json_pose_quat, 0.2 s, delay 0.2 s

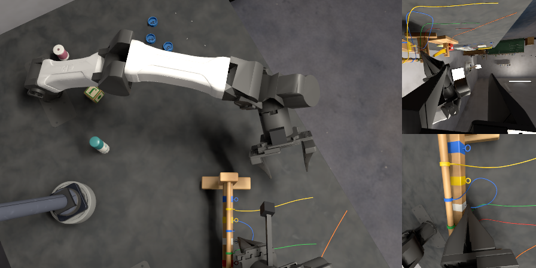R 309 -260 99, -18 31 -93, 92 -29 -27, 0. L 467 -175 146, -18 -90 -40, 92 -30 26, 75. Camera 257 -182 985, 10 19 -98, 88 -47 0
{"right": {"position": [0.309, -0.260, 0.099], "rotation": [0.181, -0.801, -0.570, -0.017], "gripper": 0.000}, "left": {"position": [0.467, -0.175, 0.146], "rotation": [0.404, 0.715, 0.433, -0.372], "gripper": 0.075}}

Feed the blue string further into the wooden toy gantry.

{"right": {"position": [0.321, -0.273, 0.105], "rotation": [0.229, -0.736, -0.629, -0.102], "gripper": 0.015}, "left": {"position": [0.467, -0.174, 0.146]}}
